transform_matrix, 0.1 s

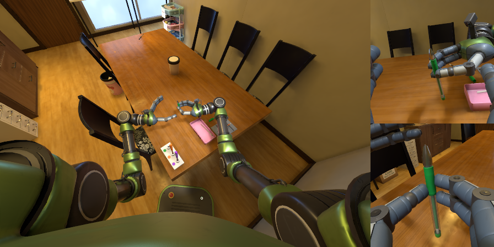R 608 84 149, 29 95 -13, 96 -29 3, 5, tips 0 -12 145, 12 10 146, -12 10 146. L 558 151 192, 65 -75 11, -72 -65 -22, 123, tips 0 70 146, 12 -70 147, -12 -69 147. Base. Camera 103 7 741, 54 5 -84, 9 -100 0
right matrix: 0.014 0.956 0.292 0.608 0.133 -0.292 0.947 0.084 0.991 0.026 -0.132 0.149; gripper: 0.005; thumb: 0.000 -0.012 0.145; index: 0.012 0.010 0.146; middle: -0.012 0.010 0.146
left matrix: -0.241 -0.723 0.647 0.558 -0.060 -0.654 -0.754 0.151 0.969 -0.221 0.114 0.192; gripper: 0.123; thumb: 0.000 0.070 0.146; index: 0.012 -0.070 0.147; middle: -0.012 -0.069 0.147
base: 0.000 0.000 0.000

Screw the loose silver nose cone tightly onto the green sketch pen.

right matrix: -0.111 0.941 0.320 0.625 0.217 -0.291 0.932 0.086 0.970 0.173 -0.172 0.146; gripper: 0.000; thumb: 0.000 0.002 0.139; index: 0.012 -0.005 0.140; middle: -0.012 -0.002 0.140
left matrix: -0.118 -0.724 0.679 0.568 0.015 -0.685 -0.728 0.151 0.993 -0.075 0.091 0.188; gripper: 0.116; thumb: 0.000 0.064 0.145; index: 0.012 -0.064 0.146; middle: -0.012 -0.066 0.146
